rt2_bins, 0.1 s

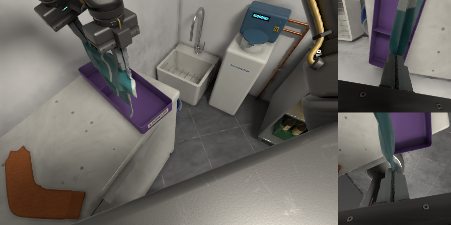R 491 -26 1185, 0 0 -100, 45 -89 0, 3. L 656 65 1185, 16 -16 -97, -43 88 -22, 2. Base. Camera 115 -23 1491, 51 -18 -84, -34 -94 0

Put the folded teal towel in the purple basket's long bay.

0 129 125 115 128 129 127 246 128 126 116 128 128 128 255 128 128 128
